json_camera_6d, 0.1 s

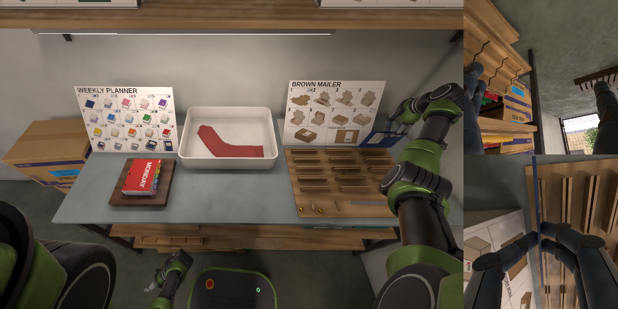R 665 -93 791, 3 58 81, 2 81 -59, 0, tips 0 -10 145, 12 7 146, -12 6 146. L -351 573 898, -48 41 77, -52 57 -63, 126, tips 0 75 145, 12 -74 147, -12 -74 147. Base. Head 6 53. Camera 1522, 0 -60 -80
{"right": {"position": [0.665, -0.093, 0.791], "rotation": [0.999, -0.037, -0.015, 0.021, 0.811, -0.585], "gripper": 0.000, "thumb": [0.000, -0.010, 0.145], "index": [0.012, 0.007, 0.146], "middle": [-0.012, 0.006, 0.146]}, "left": {"position": [-0.351, 0.573, 0.898], "rotation": [0.705, 0.706, 0.061, -0.520, 0.574, -0.632], "gripper": 0.126, "thumb": [0.000, 0.075, 0.145], "index": [0.012, -0.074, 0.147], "middle": [-0.012, -0.074, 0.147]}, "base": [0.000, 0.000, 0.000], "head": [0.099, 0.919]}

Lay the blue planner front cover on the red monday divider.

{"right": {"position": [0.633, -0.105, 0.767], "rotation": [0.972, -0.222, -0.079, 0.153, 0.851, -0.503], "gripper": 0.000, "thumb": [0.000, 0.013, 0.132], "index": [0.012, -0.009, 0.137], "middle": [-0.012, -0.012, 0.137]}, "left": {"position": [-0.351, 0.573, 0.898], "rotation": [0.706, 0.705, 0.060, -0.521, 0.575, -0.631], "gripper": 0.126, "thumb": [0.000, 0.075, 0.145], "index": [0.012, -0.074, 0.147], "middle": [-0.012, -0.074, 0.147]}, "base": [0.000, 0.000, 0.000], "head": [0.097, 0.919]}
